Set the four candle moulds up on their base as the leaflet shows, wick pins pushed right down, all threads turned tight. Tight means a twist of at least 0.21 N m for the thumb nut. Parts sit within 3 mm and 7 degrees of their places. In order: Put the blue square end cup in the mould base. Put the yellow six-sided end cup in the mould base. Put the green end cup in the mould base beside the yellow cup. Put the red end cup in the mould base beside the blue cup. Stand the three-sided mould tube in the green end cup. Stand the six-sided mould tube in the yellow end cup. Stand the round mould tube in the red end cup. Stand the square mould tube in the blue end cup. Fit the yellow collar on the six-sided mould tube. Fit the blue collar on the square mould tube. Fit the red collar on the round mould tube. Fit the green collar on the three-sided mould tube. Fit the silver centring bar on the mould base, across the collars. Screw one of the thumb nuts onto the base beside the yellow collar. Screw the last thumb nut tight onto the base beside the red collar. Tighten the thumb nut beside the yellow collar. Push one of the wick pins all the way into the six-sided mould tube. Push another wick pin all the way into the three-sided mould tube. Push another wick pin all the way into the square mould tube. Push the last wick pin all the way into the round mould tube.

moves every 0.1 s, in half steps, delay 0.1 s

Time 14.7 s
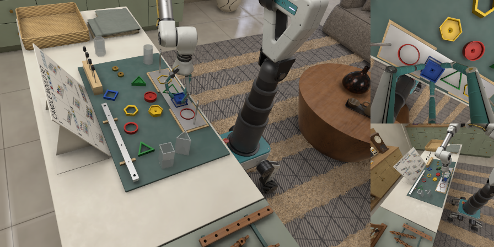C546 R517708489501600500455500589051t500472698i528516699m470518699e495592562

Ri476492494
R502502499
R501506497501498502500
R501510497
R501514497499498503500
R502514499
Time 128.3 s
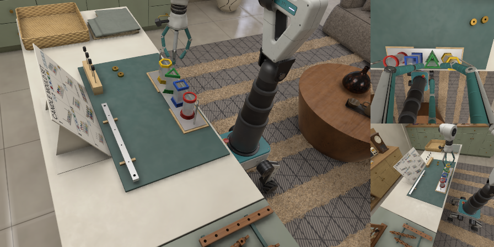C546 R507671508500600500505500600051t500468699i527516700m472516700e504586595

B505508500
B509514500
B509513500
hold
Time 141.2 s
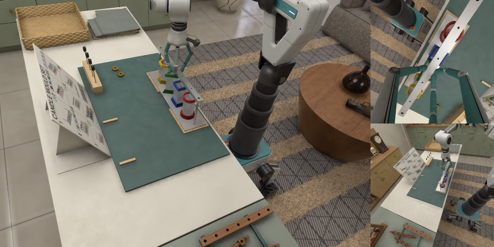C546 R511681497504600503412505453014t500479699i503508697m493508696e499594582

R503512498
hold
R503502501
hold
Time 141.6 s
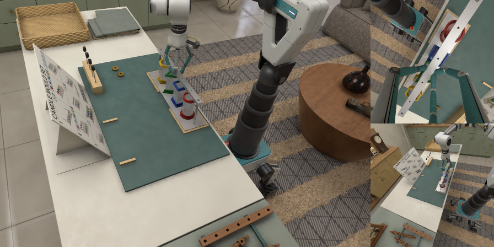C546 R511683497504600503412505453014t500479699i503508697m493508696e498596582

hold
Ri492482494
hold
R503504498
R503508498
R501508497
R501506497
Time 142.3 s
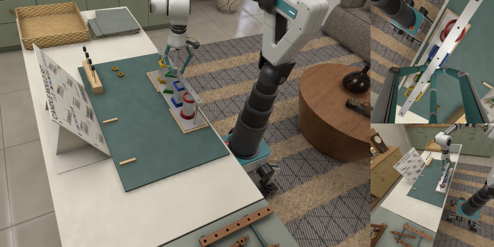C546 R511684497504600503412505453014t500479699i504508697m493508696e498596582

hold
R504502499
R506500501
R508500502
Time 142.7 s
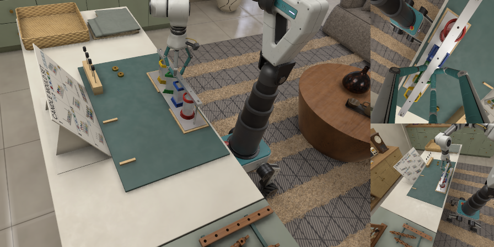C546 R510684497504600503412505453014t500479699i504508697m493508696e498596581

R506502501
R504504499502500499500
R502508499
R502512499
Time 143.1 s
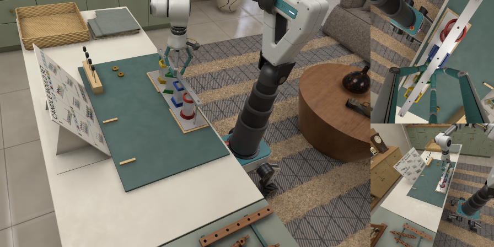C546 R511685497504600503412505453014t500479699i504508697m493508696e498597582

R504514499
R504512499
R504508499
hold
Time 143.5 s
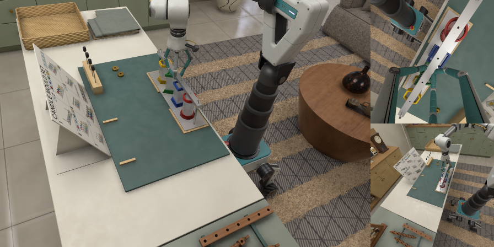C546 R511687497505600503412506453014t500479699i504508697m493508696e498598581

hold
Rt500514496i492490495m506491496
Rt500505499i498495499m502497499
R503498501t500499500i501500500m499500500
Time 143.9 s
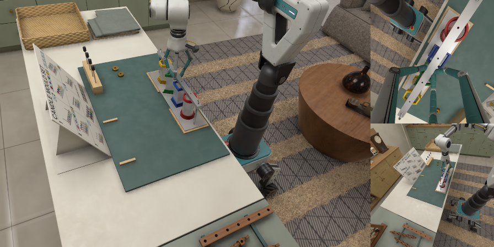C546 R511687497505600503412506453014t500479699i504508697m493508696e498598581

R502496499t500499500i501500500m499500500
R502496499t500498500i502500500m498500500
R503494498t500498500i502500500m498500500
Rt500494500i508502501m492503501
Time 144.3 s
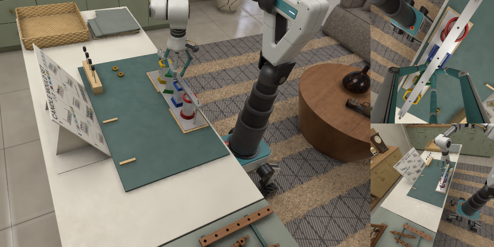C546 R511687497505600503412506453018t500476699i505510697m492509696e498598581

Rt500489500i522508501m482507502
Rt500489500i525509501m482507502
Rt500494500i516506501m487505502
Rt500499500i505501501
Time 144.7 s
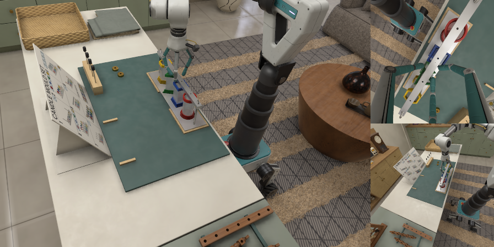C546 R511686497505600503412506453048t500466699i524516699m476515698e498597581

Rt500502500
R501498502
R498480504499502503500
R485460510499504503500m499500500
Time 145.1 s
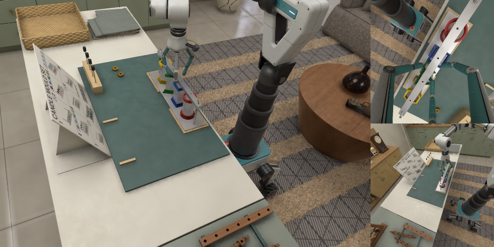C546 R511686497505600503412506453055t500466699i529517700m471517699e498597581

R456454527499508503500e518474546
R425464547499512503500t500502500i498498500m502499500
R398480563499514503500t500505500i496497500m504498500
R384494572499516503500i496497500
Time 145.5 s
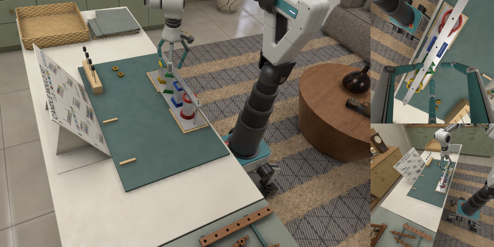C546 R503679502503600503410504457053t500467699i528516700m471517699e500594586

R379506575499514503500t500505500i496498500m504498500
R378514576499514503500i496498499m504497499
R379522575499514503500t500509498i489494497m511493497
R379526575499514503500t500501500i498499500m501499500e516510535
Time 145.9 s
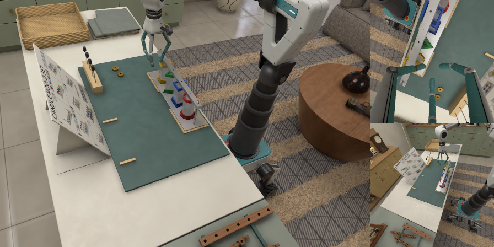C546 R483680514503600502407503465041t500473699i523513699m477513699e504597597

R380532572499514503500i503501501
R380536572499512503500t500496501i506503502m495503502
R383544573499512503500
R384552572501512504500
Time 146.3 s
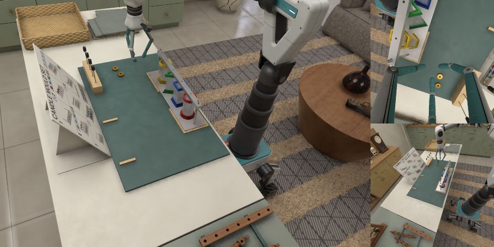C546 R464685526503600501404503471040t500473699i523513699m477513699e506599601

R389562568499514506500
R394570565501514504500
R407584559499512506500
R420592550499512503500
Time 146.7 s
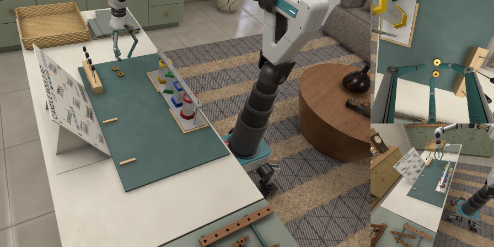C546 R446695537502600500402502479041t500473699i524513700m477513699e506603600

R447592535e488534474
R468580521499508503500
R487554509
R495530503
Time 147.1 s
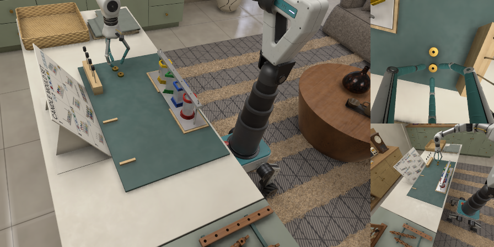C546 R437709542501600500401501483041t500473699i524513700m477513699e503609596

hold
hold
hold
hold
R503510498
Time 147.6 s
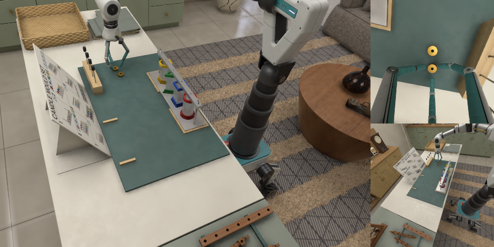C546 R436711543500600500401500484041t500473699i524513700m477513699e503611595

R503522498
R503528498
R504528499
hold
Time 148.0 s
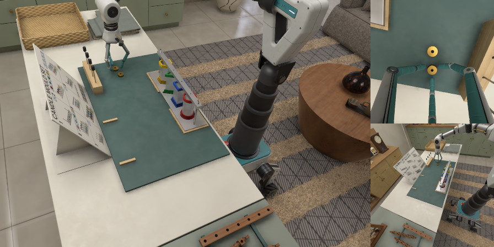C546 R436714543500600500401500484041t500473699i524513700m477513699e503612595

R503510498
hold
Rt500502500i497499500m502499500
Rt500504500i495498500m504498500
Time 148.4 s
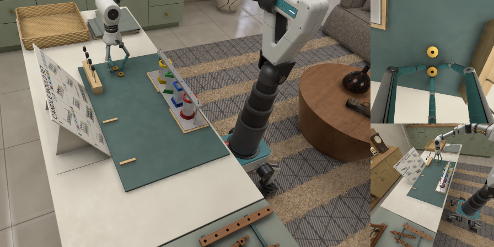C546 R436716543500600500401500484041t500473699i524513700m477513699e503613594

Rt500504500
Rt500504500i496497500m504498500
Rt500504500i496497500m504498500
Rt500504500i496497500m504498500
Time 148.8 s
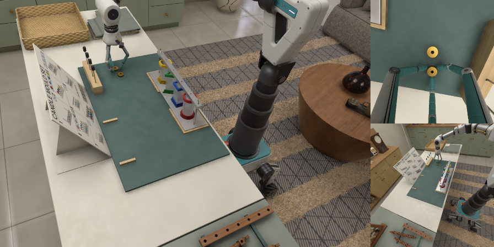C546 R436716543500600500401500484030t500478699i518510700m482511699e503613594

Rt500504500i495497500m504498500
Rt500502500i496498499m504498499
Rt500508497i488493495m512493495
Rt500514495i481489492m519489492
Rt500516494i479488491m521488491
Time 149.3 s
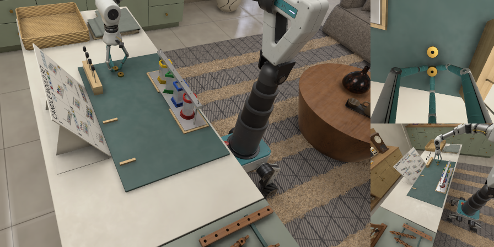C546 R436716542500600500401500484025t500480699i516509700m483510699e503613594

Rm520488492
hold
Rm519486492
hold
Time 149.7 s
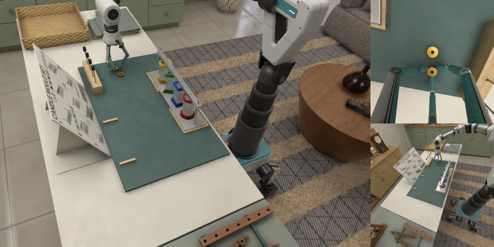C546 R436716543500600500401500484023t500482698i515508699m484510699e503613594

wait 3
R503498501
hold
hold
R504472499501498502500
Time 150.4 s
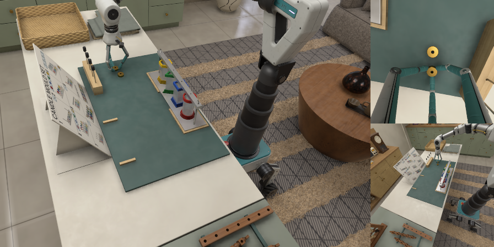C546 R436716543500600500401500484023t500482698i515508699m484510699e503613594

R509446499501496502500i480490492
R521412498501492502500
R538392499500488500500
R555382497500484500500
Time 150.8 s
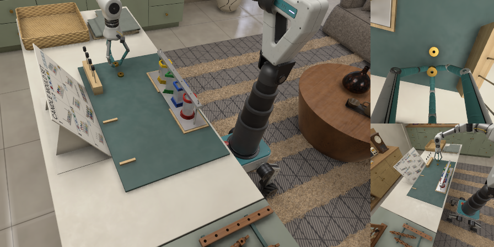C546 R438708543499600500402499482023t500482698i515509699m484510699e504610597

R574382496500480500500
R593390496500478500500e537456560
R607400494502478499500
R617412495502476499500
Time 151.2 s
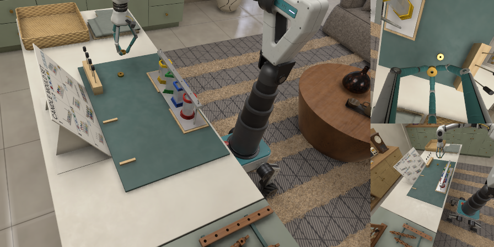C546 R449689542499600499404499471023t500482698i515509699m484510699e509603606

R624424495501474497500
R631436495501472497500
R636448496501472497500
R638464495502470499500
